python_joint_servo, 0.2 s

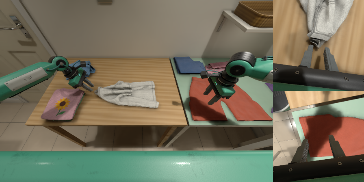R joints 116 74 -125 126 91 -77 -40, 438 -363 135, -1 2 -100, 100 -1 -1, 49. L joints 62 61 -72 101 -81 69 -56, 560 281 67, 0 -46 -89, -100 0 1, 26. Torso joints 579. Base. Head 0 53. Camera 128 0 601, 60 0 -80, 0 -100 0
right.servo_j([2.021, 1.293, -2.183, 2.200, 1.580, -1.349, -0.698])
right.gripper.move(0.049)
left.servo_j([1.081, 1.069, -1.259, 1.768, -1.419, 1.209, -0.986])
left.gripper.move(0.026)
torso.move(0.579)
base.move(0.000, 0.000, 0.000)
head.move(-0.001, 0.921)

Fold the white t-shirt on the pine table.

left.servo_j([1.083, 1.070, -1.257, 1.769, -1.415, 1.215, -0.986])
head.move(-0.003, 0.921)
